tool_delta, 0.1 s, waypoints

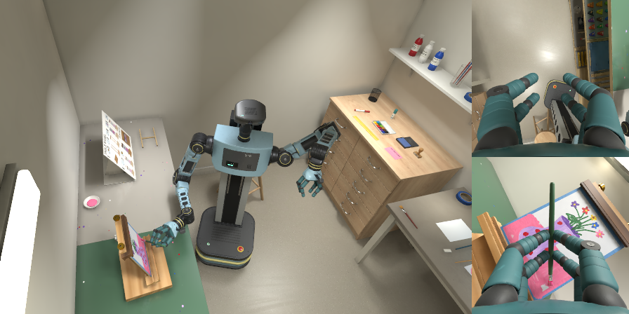R -221 1371 762, -60 -7 -79, -38 -85 37, 1, tips 19 -7 131, 19 10 131, -19 9 130, -19 -8 130. L 478 1134 944, -4 95 -31, -98 -9 -15, 36, tips 19 26 131, 19 -26 131, -19 -26 131, -19 26 131. Base. Camera 1589, 8 70 71, 99 -12 0

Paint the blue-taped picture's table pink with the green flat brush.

R498489498500500500499t500525485i499462471m499462470r499537470 L500500500499500500501t500500500i500499500m500500500r500501499
